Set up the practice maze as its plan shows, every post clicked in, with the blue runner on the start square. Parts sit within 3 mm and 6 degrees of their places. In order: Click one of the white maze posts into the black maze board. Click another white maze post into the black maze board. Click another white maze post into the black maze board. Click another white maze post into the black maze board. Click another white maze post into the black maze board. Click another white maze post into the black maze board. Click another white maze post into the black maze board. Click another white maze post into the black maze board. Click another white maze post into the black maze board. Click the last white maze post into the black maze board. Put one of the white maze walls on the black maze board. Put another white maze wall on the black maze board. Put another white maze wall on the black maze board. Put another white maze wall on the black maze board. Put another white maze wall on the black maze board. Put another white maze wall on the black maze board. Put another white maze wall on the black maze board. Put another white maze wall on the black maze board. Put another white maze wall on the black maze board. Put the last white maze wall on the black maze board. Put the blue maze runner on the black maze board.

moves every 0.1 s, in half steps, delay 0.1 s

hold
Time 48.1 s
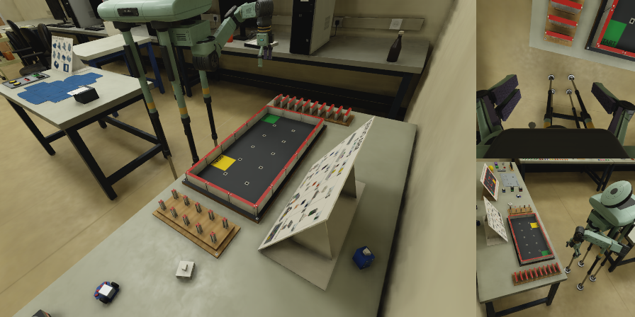C540 R530600562500600500463500407120e493557642

Re507510500
Re519526501
hold
Re510514500
hold
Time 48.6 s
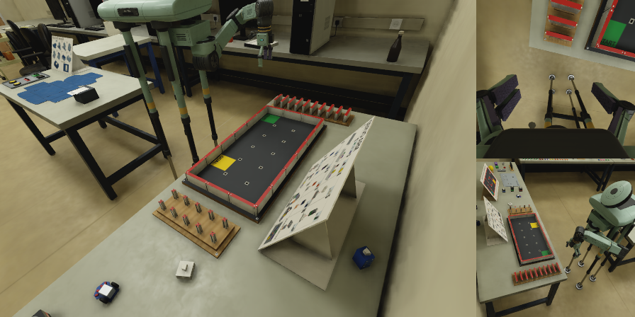C540 R530600562500600500463500407120e495560643

hold
hold
B501499499
B503495497
B507488492
B511480487
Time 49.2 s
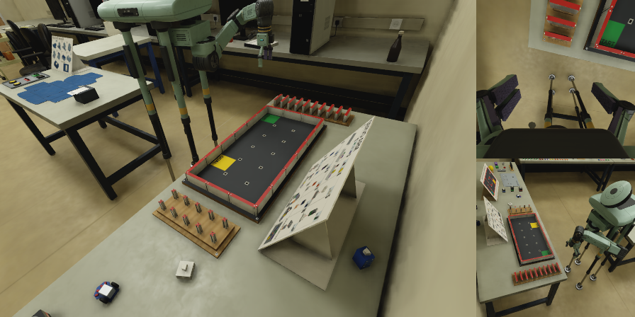C540 R530600560500600500462500408120e496561642

B515473483
B518468479
B520463476
B522460474
B523458473
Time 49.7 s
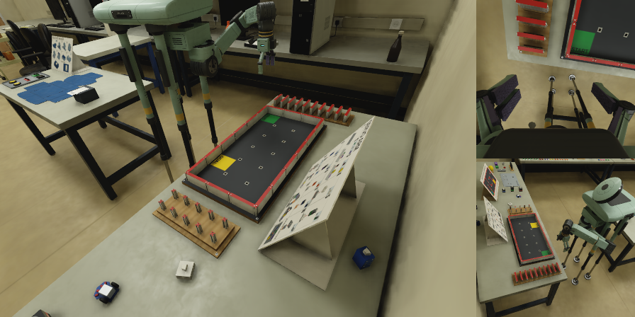C540 R530600533500600500455500411120e501561619

B522459473
B522460474
B520463476
B519467478
B516472481
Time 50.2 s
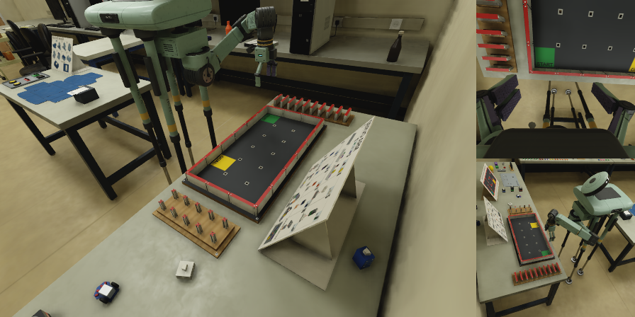C540 R526600496500600500447500415120e505561584

B513477485
B509484489
B505491494
hold
hold
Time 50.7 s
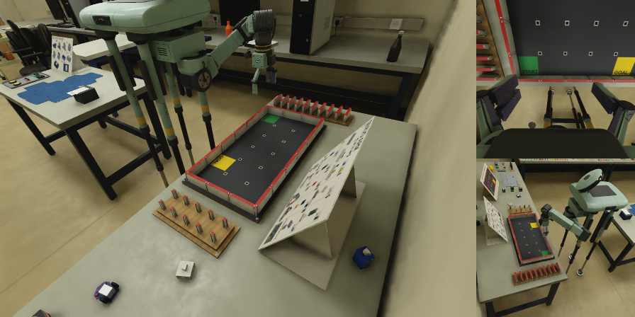C540 R523600480500600500443500417120e506561567

hold
hold
hold
E507500
E523500
E540500
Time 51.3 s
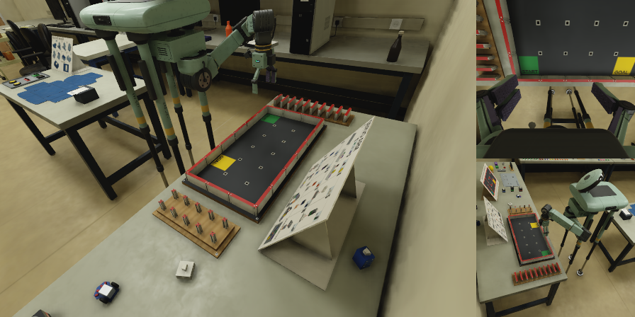C540 R523600481500600500444500417120e506561567

E542500
hold
hold
hold
hold
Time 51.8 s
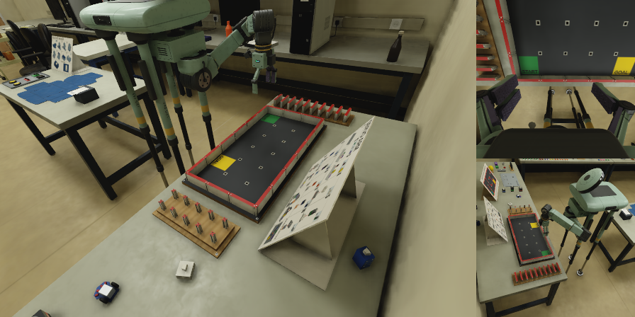C540 R523600481500600500444500417120e506561567

hold
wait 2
R493506486500500500460
R482516469500500500460
R465528438500500500460
R450538413500500500460e543472432
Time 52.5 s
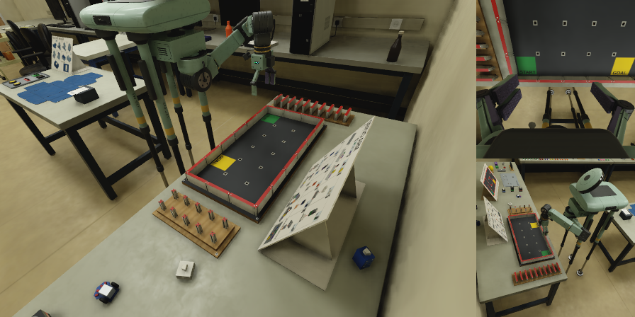C540 R521602478500600500444500417116e508561565

R438540396500500500460e565488406
R430538388500500500460e577504385
R425534385497500501460e576516368
R423526386498500499460e568520355
R417520384498500499460e553516345
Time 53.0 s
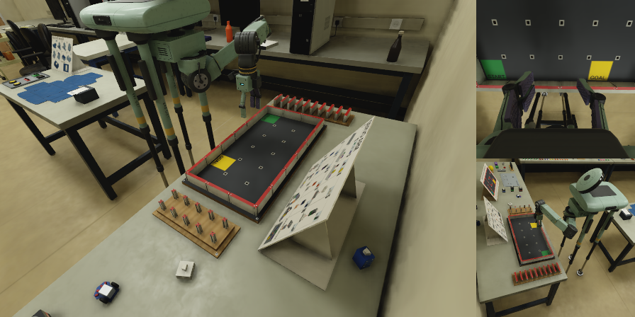C540 R505612451500600501444501417073e524558539

R417514384497500501462e535516340
R414508384e517514338
R408506385e496500341
R409508391e484512345
R407512392e473522347
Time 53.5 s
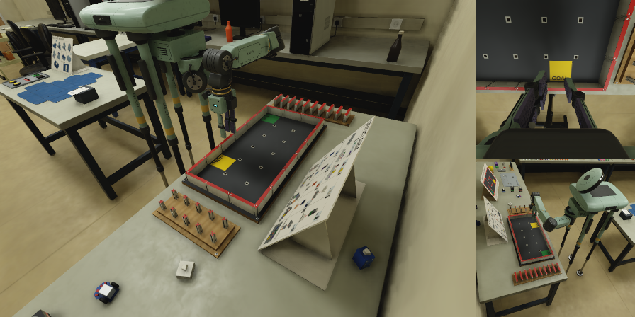C540 R483615421500600501444501417027e532561497

R407520394
R405524398
R401530400
R404536402
R409542410
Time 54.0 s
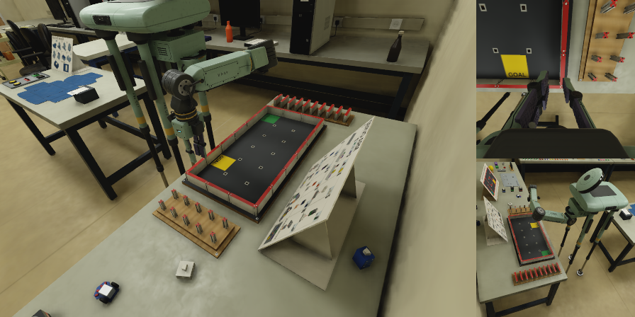C540 R457621394500600501444501417025e519564459

R415544422
R440538445
R468530469
R489518488
R498510496
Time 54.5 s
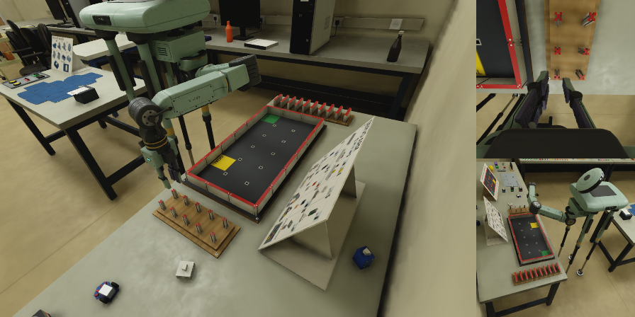C540 R439631378501600501444501417025e504569440

hold
hold
hold
R496510502
R494524506
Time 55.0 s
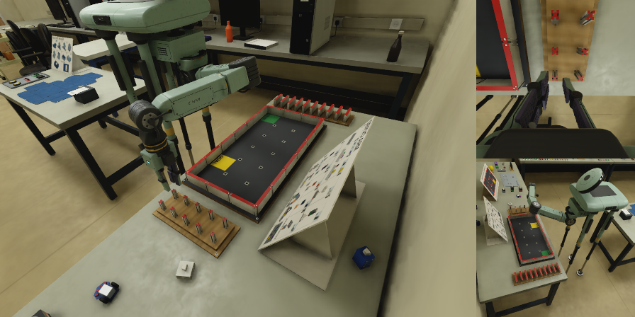C540 R439632377500600500444500417025e504569440

R494540506
R495544504
R498542503
R499532502500502500475
R501518498
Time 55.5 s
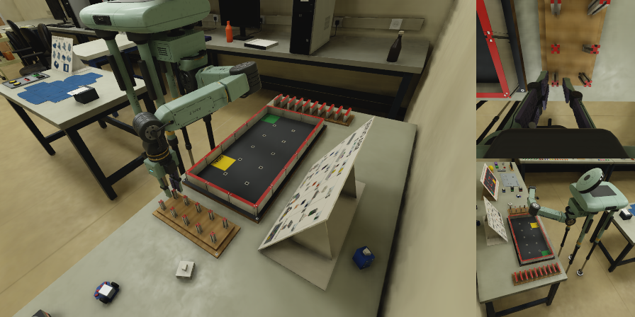C540 R438642378500600500444500417025e505573439

R500506500500500500500
R500500500
hold
hold
hold
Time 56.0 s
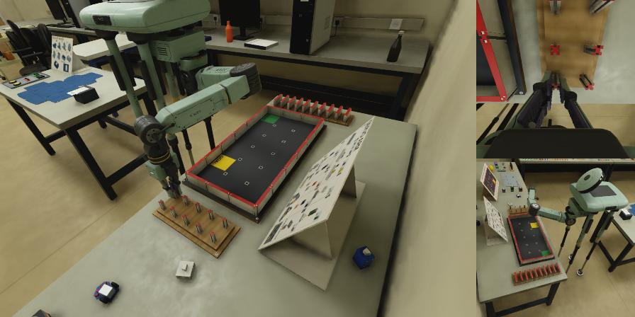C540 R438643378500600500443500418012e505574438

hold
hold
R500496500
R500490500
R500480500
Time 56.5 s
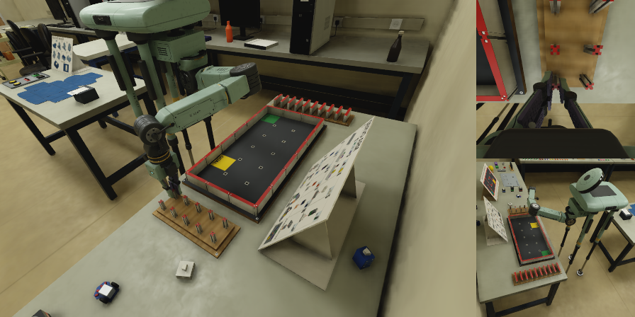C540 R438643378500600500443500418011e505574438

R502466501
R509438504
R524420514
R558438536
R591470559502500501500
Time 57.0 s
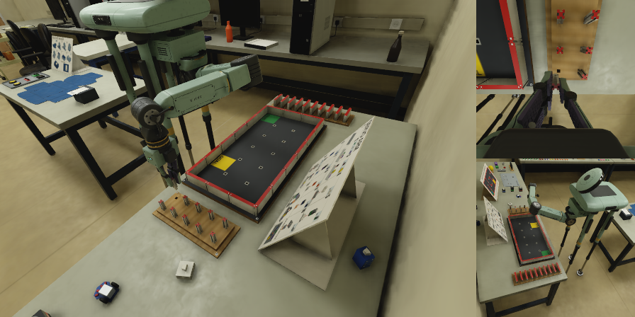C540 R441629380500600499443500418011e506568441

R609492568
R612500570
R610502569
R610504569
R594522561
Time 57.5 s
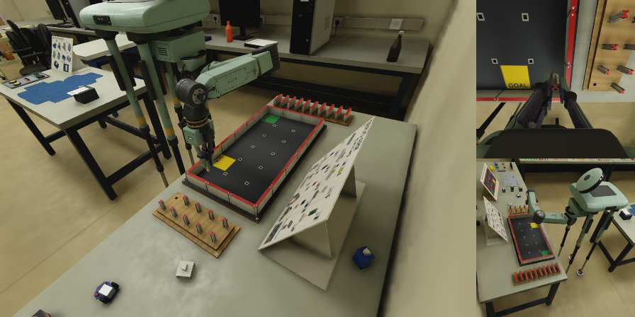C540 R469627398500600499443499418011e525567466

R576540548
R542544528
R515538510
R500524500
hold
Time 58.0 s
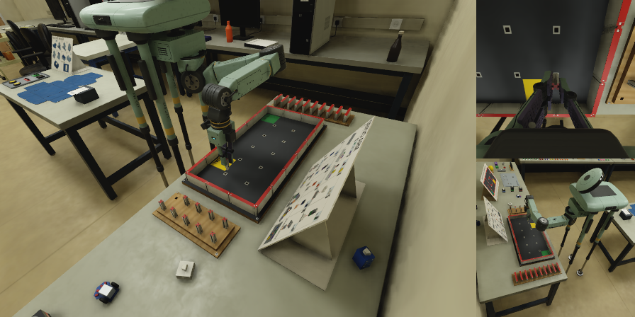C540 R482635406500600500443500418011e533573482

R500502500
hold
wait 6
R491506506
R482512509
R483516508
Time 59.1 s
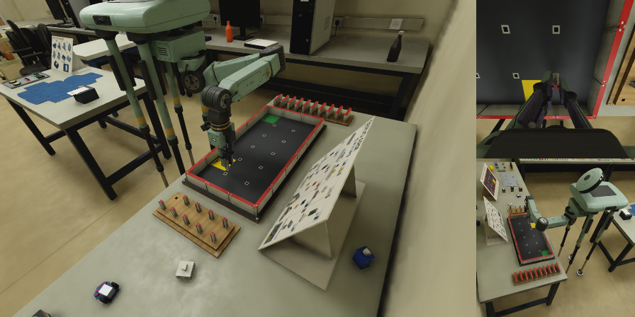C540 R482636407500600500443500418011e533573481

R492516504
R499518502
R500520500
R500520500
R499518502
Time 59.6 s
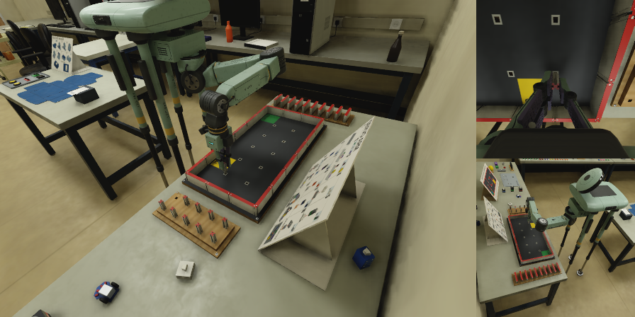C540 R480641408500600500443500418011e533575481

R500518500
R500518500
R500516500
R500518500
R501512498
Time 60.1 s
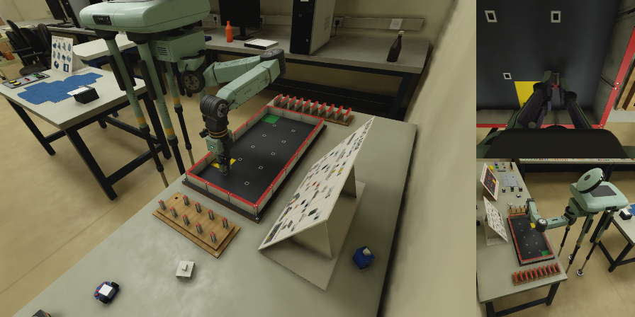C540 R479644408500600500443500418011e533576480

R500502500
R500500500
hold
hold
R500498500500500500514
hold
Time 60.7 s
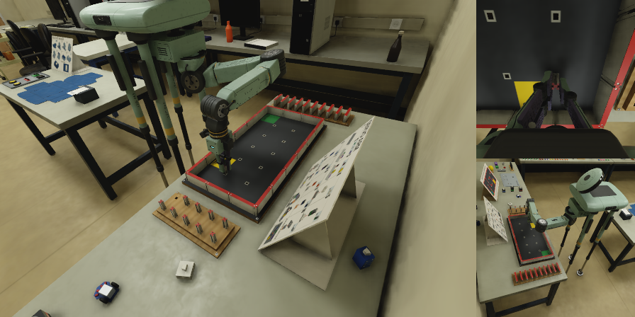C540 R480644408500600500443500418011e533577481

hold
hold
hold
hold
R500492500
R500478500
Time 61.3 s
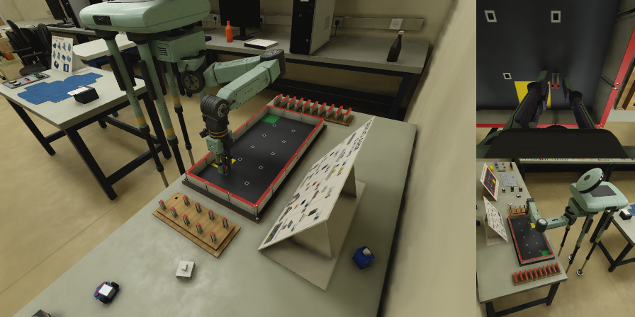C540 R480644408500600500443500418025e533576481

R492458490
R480438472
R456442447
R434470419
R420494400
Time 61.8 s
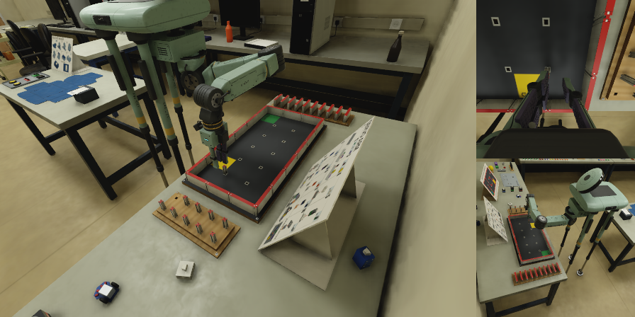C540 R475633402500600500443500418025e530571475

R414502394
R415502397
R421502406
R441506427
R465516455
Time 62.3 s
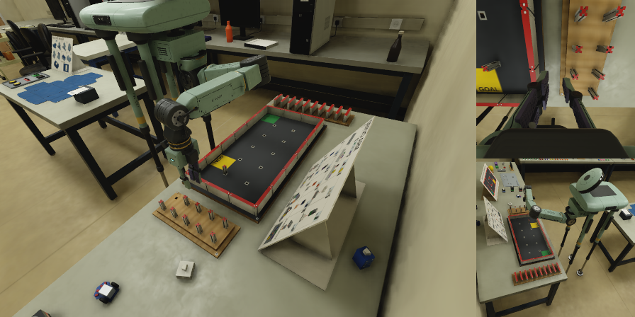C540 R454632377500600501443501418025e512571446

R486520478
R497514493
R500506500
hold
hold
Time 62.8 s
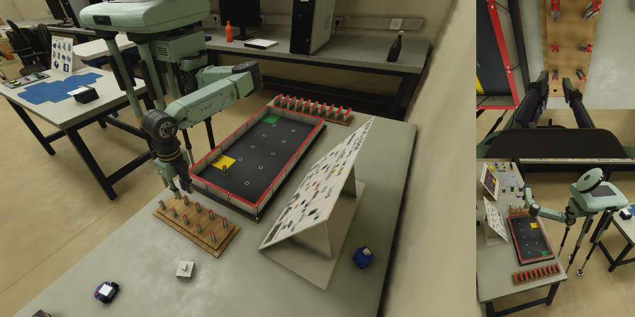C540 R449635370500600500443500418025e507573440

hold
R500514500
R500530500
R500538500
R500534500500502500475
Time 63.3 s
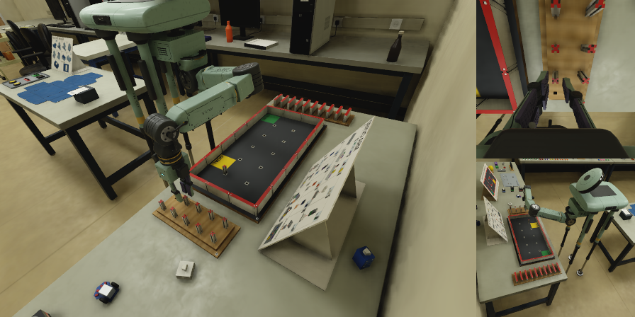C540 R449639370500600500443500418025e507575440

R500520500
R500508500
hold
hold
hold
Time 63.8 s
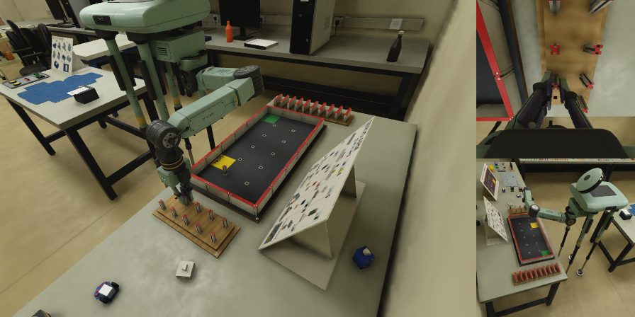C540 R449643370500600500443500418012e507577440

hold
hold
hold
R500496500
R500490500
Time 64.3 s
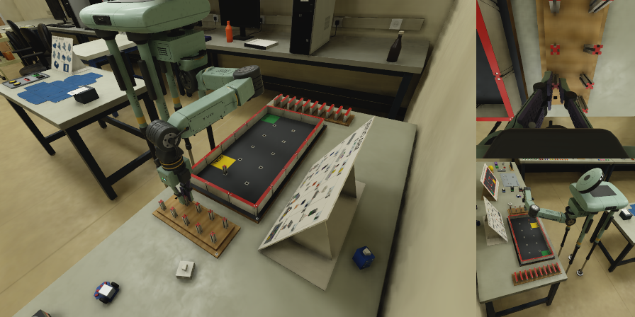C540 R449643371500600500443500418011e507577440

R500478500
R502462501
R514436507
R533418515
R571438531
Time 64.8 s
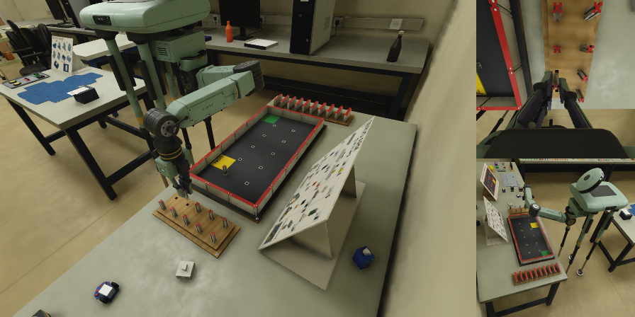C540 R451632371500600500443500418011e508573441

R605474544
R626496553
R628500557
R626500556501498498500
R623504554
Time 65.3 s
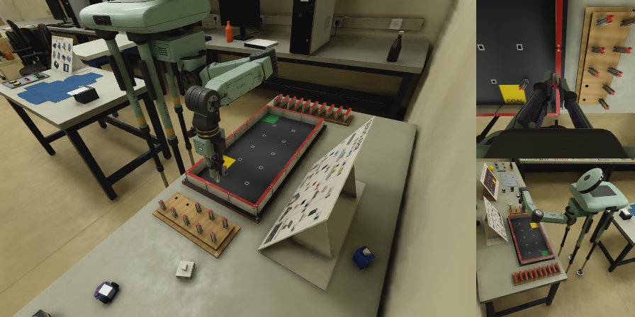C540 R480626384499600499443499418011e522570460

R607520545
R586536536
R552542523
R520538509
R502524501
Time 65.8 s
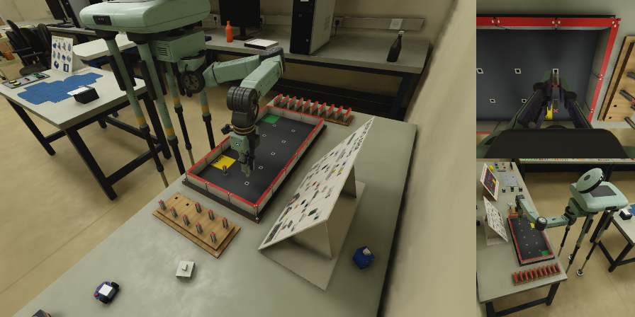C540 R502633393500600500443500418011e532574478

R498512499
hold
hold
hold
R494514501
R491526503
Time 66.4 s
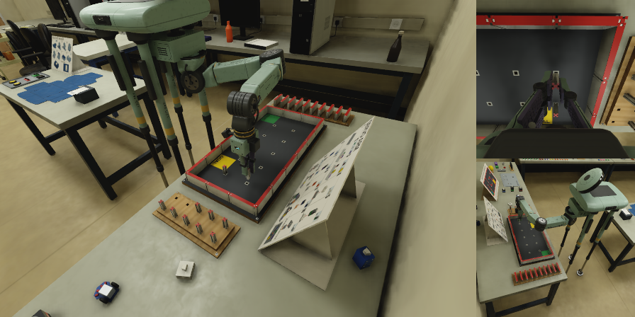C540 R502636393500600500443500418011e532576478

R491528503
R496522502
R500520500
R500518500
R500518500
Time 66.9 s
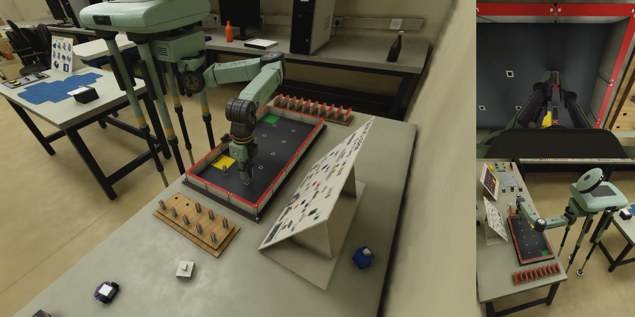C540 R500642394500600500443500418011e533578478

R500516500
R500516500
R500518500
R500510500
R500500500
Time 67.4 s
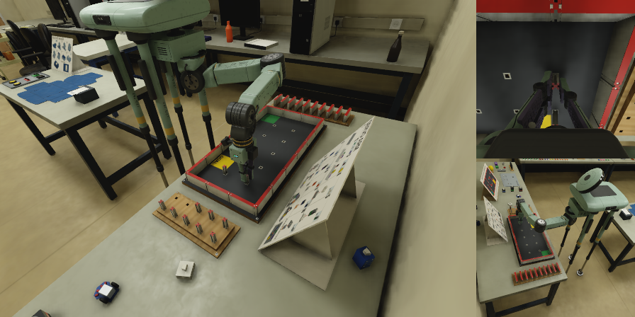C540 R500644394500600500443500418011e533580478

R500498500
hold
hold
R500498500500500500514
hold
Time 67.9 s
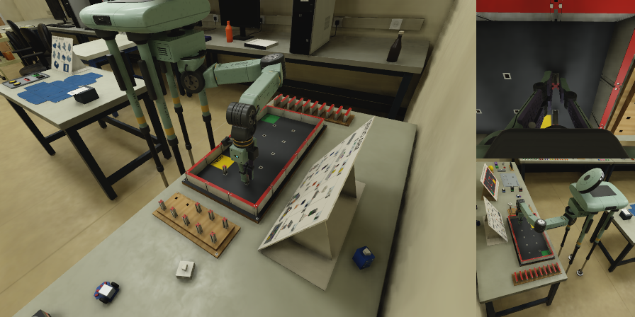C540 R500644394500600500443500418011e533580478

hold
hold
hold
hold
R500492500
R500476500
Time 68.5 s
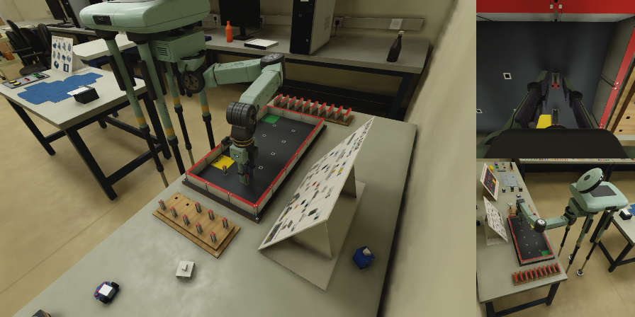C540 R500644394500600500443500418025e533580478

R489456491
R471438476
R442446454
R413472432
R398494419
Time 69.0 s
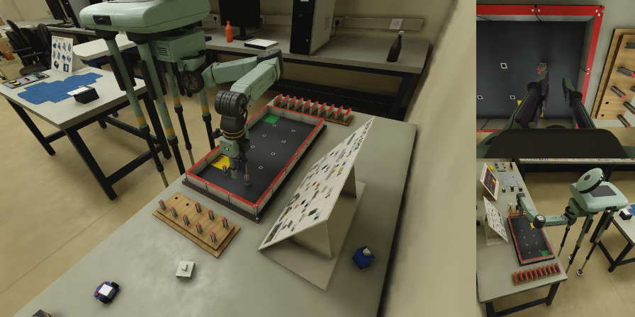C540 R492632387500600500443500418025e529574472

R389500414
R395500420
R403502425
R423508439
R452516460
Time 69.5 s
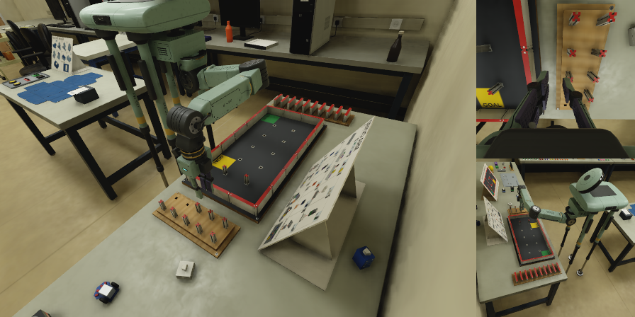C540 R465632366500600501443501418025e512574446

R481518482
R496512495
R500506500
R500502500
hold
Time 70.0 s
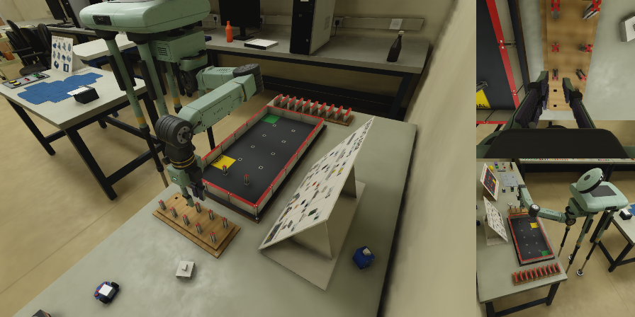C540 R460635363500600500443500418025e507576440

hold
R500514500
R500530500
R500538500
R500536500500502500475
R499522502
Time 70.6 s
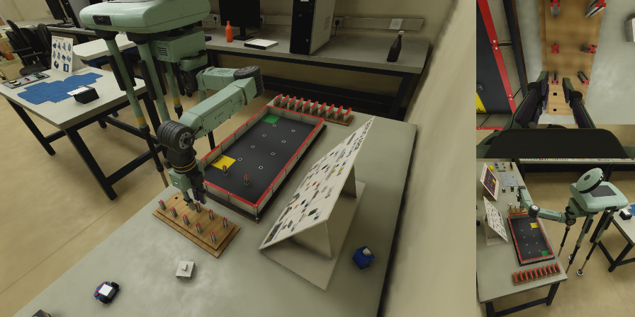C540 R460640363500600500443500418025e508578440

hold
hold
hold
hold
hold
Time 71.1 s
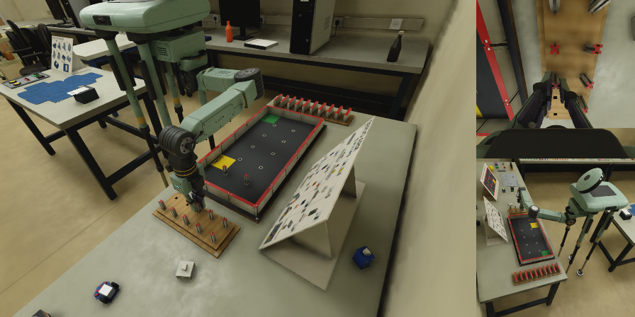C540 R460643363500600500443500418012e508579440

hold
hold
R500496500
R500490500
R500478500
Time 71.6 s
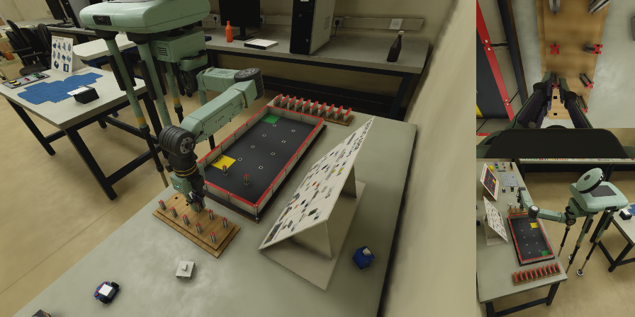C540 R460643363500600500443500418011e508579440

R503462502
R509434516
R520418535
R539440572
R555474604
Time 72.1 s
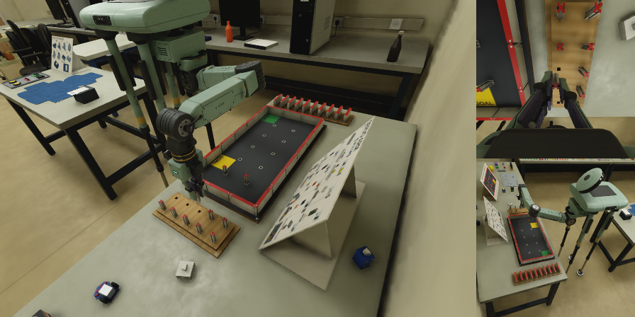C540 R462630366500600499443500418011e510573443

R566496621
R566500624
R567502627
R567502627
R568502625
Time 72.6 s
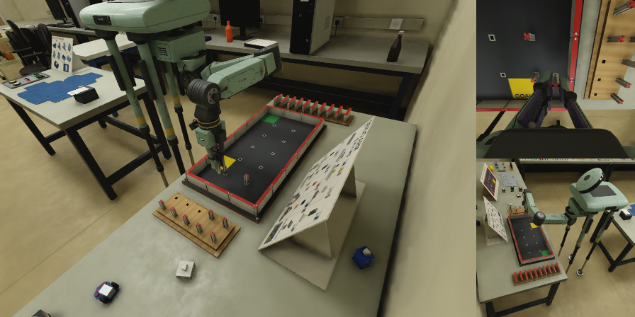C540 R478626396500600499443499418011e528569472

R564504620
R556520610
R547536592
R530544556
R511540519
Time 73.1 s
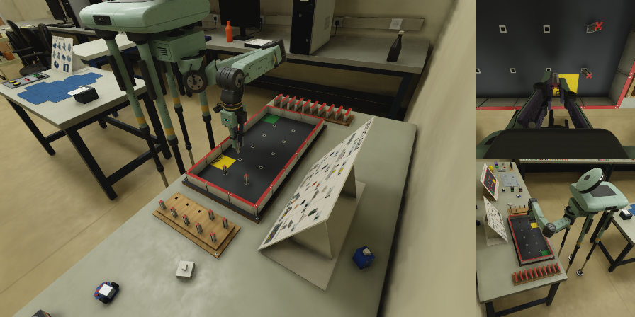C540 R494630425500600499443499418011e536574506

R501528503
hold
R500502500
hold
hold
R496514502
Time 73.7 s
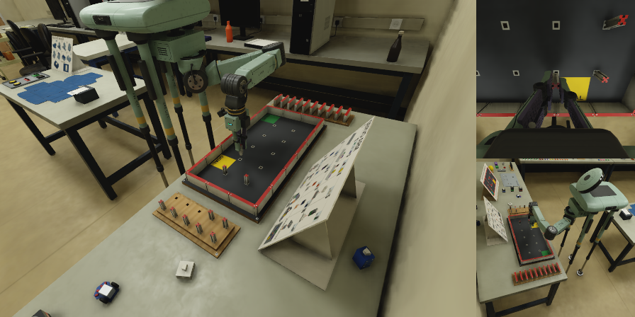C540 R495636428500600500443500418011e537577508

R491528503
R492530502
R494522501
R499518502
R500518500
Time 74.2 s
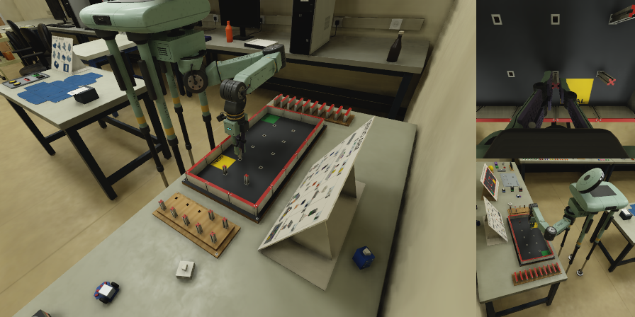C540 R494641428500600500443500418011e537579508

R500518500
R500518500
R500516500
R501518498
R501510498
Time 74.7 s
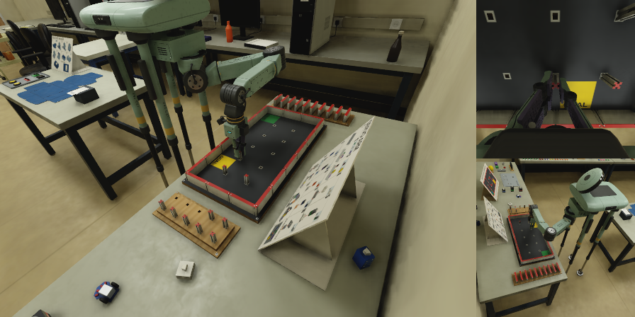C540 R494644429500600500443500418011e538580508

R501500498
R500498500
hold
hold
R501498498500500500514
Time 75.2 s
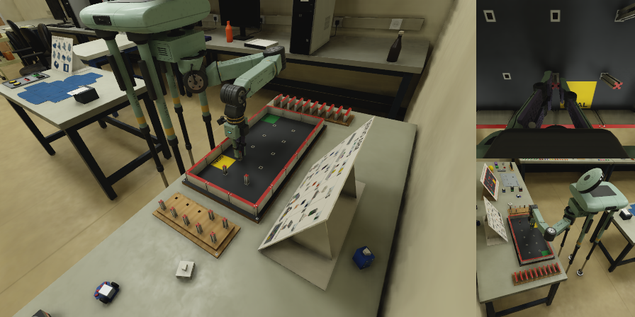C540 R494644429500600500443500418011e537580508

hold
hold
hold
hold
hold
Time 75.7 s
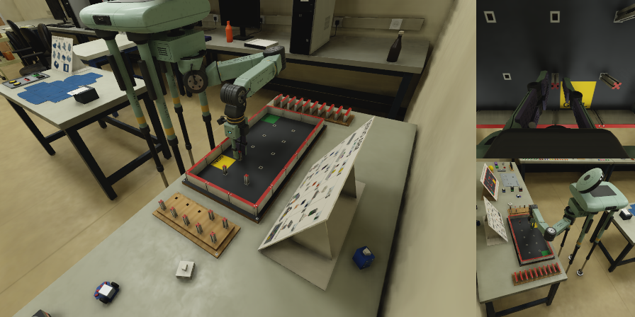C540 R494644428500600500443500418025e537580508

R500492500
R500476500
R498456489
R490440469
R479446435
R470470398
